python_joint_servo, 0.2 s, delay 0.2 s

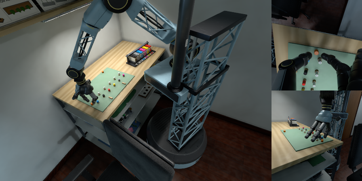R joints -75 42 -15 104 16 35 21, 363 591 874, 2 1 -100, 87 49 2, 29, tips 0 -28 176, 30 125 157, 0 24 177, -30 123 159. Torso joints 515. Base. Camera -406 684 1606, 60 -38 -70, -61 -79 -9
arm.servo_j([-1.302, 0.734, -0.266, 1.815, 0.286, 0.617, 0.361])
arm.gripper.move(0.029)
arm.move_thumb(0.000, -0.028, 0.176)
arm.move_index(0.030, 0.125, 0.157)
arm.move_middle(0.000, 0.024, 0.177)
arm.move_ring(-0.030, 0.123, 0.159)
torso.move(0.515)
base.move(0.000, 0.000, 0.000)

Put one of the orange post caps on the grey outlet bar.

arm.servo_j([-1.299, 0.741, -0.261, 1.815, 0.289, 0.607, 0.359])
arm.move_index(0.030, 0.124, 0.158)
arm.move_middle(0.000, 0.025, 0.178)
arm.move_ring(-0.030, 0.126, 0.156)
